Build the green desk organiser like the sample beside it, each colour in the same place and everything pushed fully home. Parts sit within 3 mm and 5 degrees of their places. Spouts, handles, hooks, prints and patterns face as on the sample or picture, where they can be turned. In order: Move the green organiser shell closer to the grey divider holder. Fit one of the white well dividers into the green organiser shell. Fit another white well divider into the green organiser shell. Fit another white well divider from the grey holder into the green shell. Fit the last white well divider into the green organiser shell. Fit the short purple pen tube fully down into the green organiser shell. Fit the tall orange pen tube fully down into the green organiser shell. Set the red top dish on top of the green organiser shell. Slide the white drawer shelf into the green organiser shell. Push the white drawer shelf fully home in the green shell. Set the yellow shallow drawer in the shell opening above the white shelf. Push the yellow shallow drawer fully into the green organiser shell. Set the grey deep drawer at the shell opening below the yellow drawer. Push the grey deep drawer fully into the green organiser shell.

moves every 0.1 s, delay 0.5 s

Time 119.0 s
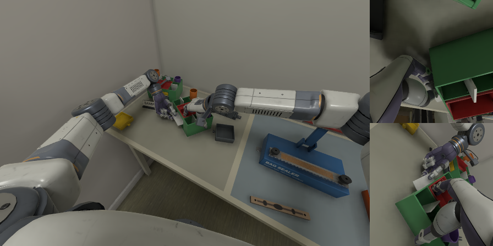C548 R508611356507599515423495564096t515490624i524602625m507603625r490540566l478539560e596548298 L481622373568520429520402492001t516464624i525448626m506447626r490457556l478458551e421578329 E514549

Rm500498501 Lr500500502l500500503
Ri500489502 Lr500500502l500500502
Rm500499501
Ri499488503 Lr500500502
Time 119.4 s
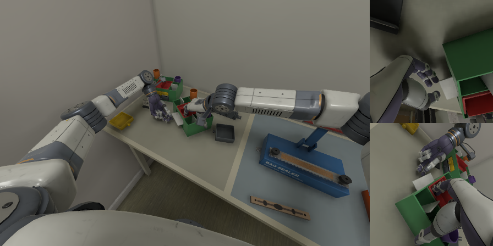C548 R508611356507599515423495564096t515490624i523601626m507603626r490540566l478539560e596548298 L475622370568520429520402492016t515469624i525439625m506439625r490459559l478459554e414579326 E514549

Rm500499500 L501502502r500500502l501500501
Lr500500502
Ri500490502m500499500 Lr500500502
Rm500500501 Lt499500501l500501501
Ri500491501
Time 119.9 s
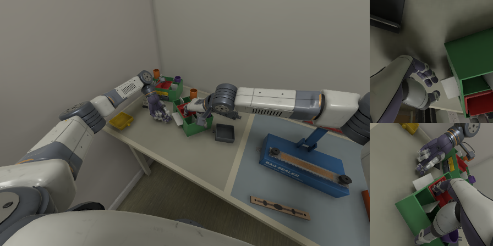C548 R508611356507599515423495564096t515490624i523601626m507603626r490540566l478539560e596548298 L475622370568520429520402492015t516468624i524439625m506438625r490459563l478460558e414579326 E514549

Ri501492502 L500501501500500499500
Ri501492502m499500500 L500499498499500497500
Ri501493502 L499496495497500493500
Rm499500500 L499492491495500489500
